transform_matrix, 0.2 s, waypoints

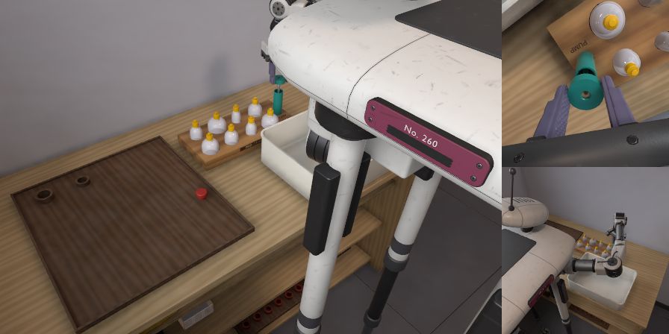R 685 -235 922, 0 0 -100, 31 95 0, 37. Base. Camera -169 538 1528, 60 -47 -64, -61 -79 1
matrix: -0.951 0.309 0.000 0.685 0.309 0.951 0.000 -0.235 0.000 0.000 -1.000 0.922; gripper: 0.037
base: 0.000 0.000 0.000

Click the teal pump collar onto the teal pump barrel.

matrix: -0.951 0.309 0.001 0.685 0.309 0.951 0.000 -0.235 -0.001 0.000 -1.000 0.904; gripper: 0.026
